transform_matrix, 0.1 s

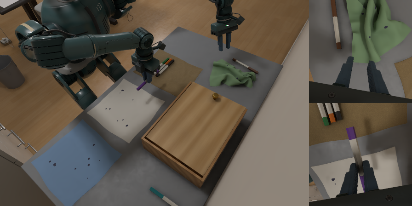R 407 1 88, -1 0 -100, 100 -2 -1, 12. L 586 367 92, 30 -15 -94, -50 -87 -2, 28. Base. Camera 835 -440 739, -40 44 -80, 79 61 -6
right matrix: 0.023 1.000 -0.006 0.407 1.000 -0.023 0.000 0.001 0.000 -0.006 -1.000 0.088; gripper: 0.012
left matrix: 0.815 -0.498 0.296 0.586 -0.476 -0.867 -0.148 0.367 0.330 -0.020 -0.944 0.092; gripper: 0.028
base: 0.000 0.000 0.000

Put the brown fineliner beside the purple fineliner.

right matrix: 0.022 1.000 -0.005 0.394 1.000 -0.022 0.005 0.050 0.005 -0.006 -1.000 0.088; gripper: 0.009
left matrix: 0.866 -0.372 0.334 0.612 -0.354 -0.928 -0.116 0.381 0.353 -0.018 -0.935 0.089
